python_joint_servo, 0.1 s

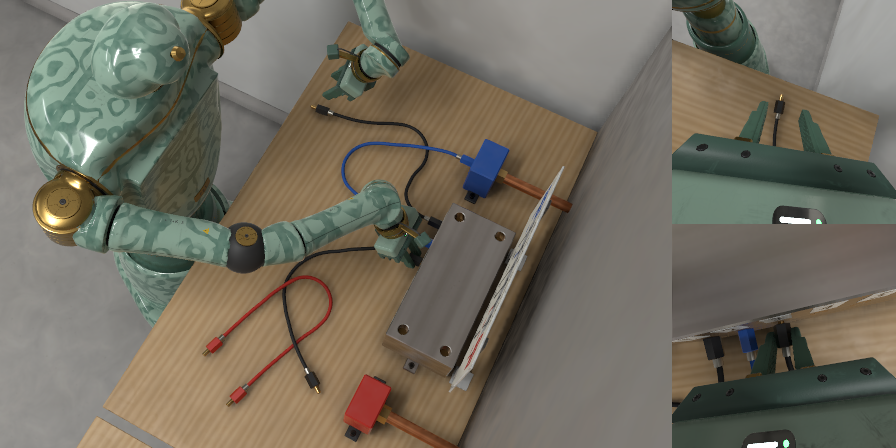R joints 90 -14 -102 45 -137 77 47, 626 84 876, 46 -1 -89, -1 -100 1, 21. L joints 108 74 -111 118 -110 123 -172, 294 342 952, -54 -7 -84, -12 99 0, 44. Torso joints 299. Base. Camera 709 -504 2415, -16 35 -92, 88 47 2
right.servo_j([1.566, -0.241, -1.785, 0.782, -2.391, 1.343, 0.818])
right.gripper.move(0.021)
left.servo_j([1.880, 1.285, -1.932, 2.063, -1.928, 2.151, -2.998])
left.gripper.move(0.044)
torso.move(0.299)
base.move(0.000, 0.000, 0.000)

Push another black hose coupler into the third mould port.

right.servo_j([1.547, -0.280, -1.772, 0.666, -2.385, 1.289, 0.768])
right.gripper.move(0.000)
left.servo_j([1.879, 1.280, -1.934, 2.051, -1.929, 2.150, -3.006])
